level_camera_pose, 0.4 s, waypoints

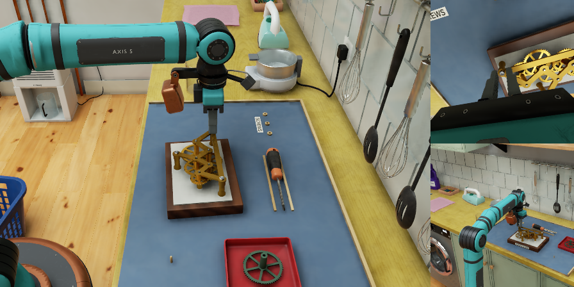R -3 590 848, 0 100 0, 4 0 -100, 17. Camera 694, 0 61 80, 100 -1 0
R499648462500600500504500400017

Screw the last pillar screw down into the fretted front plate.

R499647462500600500498500400008
